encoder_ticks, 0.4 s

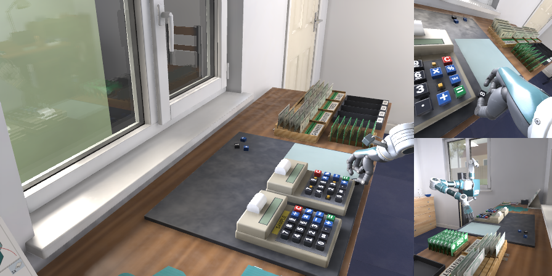R joints 80 120 -112 132 30 -43 96, 303 -456 782, 20 16 -97, 64 -77 0, 18, tips 17 24 107, 17 70 108, 6 44 74, -10 40 66, -21 39 59. Torso joints 591. Base. Camera 224 684 1413, 43 -80 -42, -88 -47 -1
2961,3418,775,3551,2389,1557,3142,18,17,24,107,17,70,108,6,44,74,-10,40,66,-21,39,59,591,0,0,2048

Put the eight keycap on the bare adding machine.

2969,3409,749,3543,2363,1562,3161,18,17,24,107,17,70,108,6,43,73,-10,40,66,-21,39,59,591,0,0,2048
